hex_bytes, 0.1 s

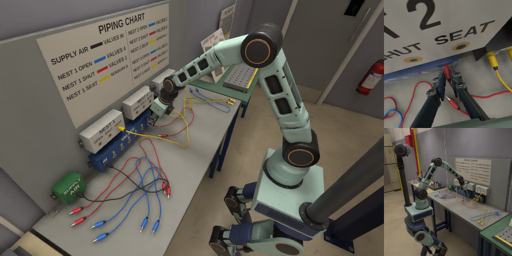R -146 635 722, -39 90 19, 43 0 90, 15. Base. Camera 696, 5 67 74, 100 -8 0

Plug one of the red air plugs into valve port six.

800800800800800800D0B800800800
